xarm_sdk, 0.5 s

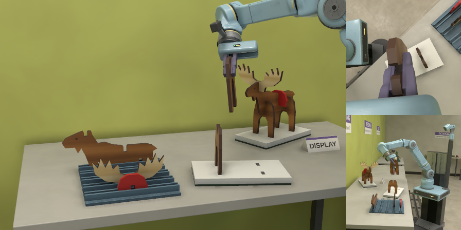R 569 -85 299, -16 69 -71, 99 11 -11, 8. Base. Camera 254 1091 478, 36 -90 -24, -93 -37 0
arm.set_servo_cartesian([569.0, -85.0, 298.5, -170.9, -44.1, 90.1])
arm.set_gripper_position(97)
base.move(0.0, 0.0, 0.0)

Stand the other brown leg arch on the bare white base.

arm.set_servo_cartesian([511.6, -107.4, 237.2, -168.1, -44.0, 100.9])
arm.set_gripper_position(4)
base.move(-0.2, -0.1, 0.0)
